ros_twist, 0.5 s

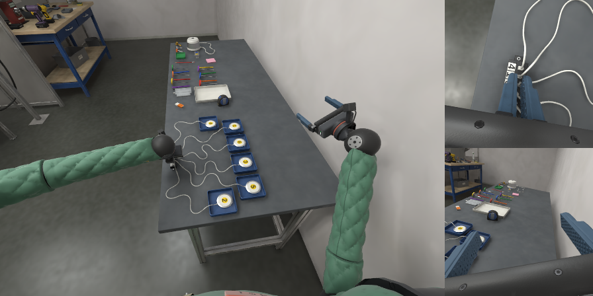R 695 -393 1168, 96 27 -7, 28 -88 38, 110. L 749 177 885, 49 2 -87, 7 -100 1, 7. Camera 141 -6 1588, 67 -6 -74, -9 -100 0

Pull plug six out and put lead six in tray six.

right_twist: {linear: {x: -0.001, y: 0.000, z: 0.001}, angular: {x: 0.00, y: 0.00, z: 0.00}}
right_gripper: {position: 0.110}
left_twist: {linear: {x: 0.011, y: -0.008, z: 0.126}, angular: {x: 0.05, y: 0.01, z: -0.11}}
left_gripper: {position: 0.000}
